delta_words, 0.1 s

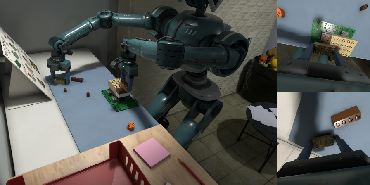R -364 631 1012, 1 100 1, 97 0 -24, 75. L -3 549 887, -1 100 -1, -52 0 86, 62. Base. Camera 659, 6 55 83, 99 -11 0

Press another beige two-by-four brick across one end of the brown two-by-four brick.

R right 0 close 40 L left 1 down 1 near 1 open 13
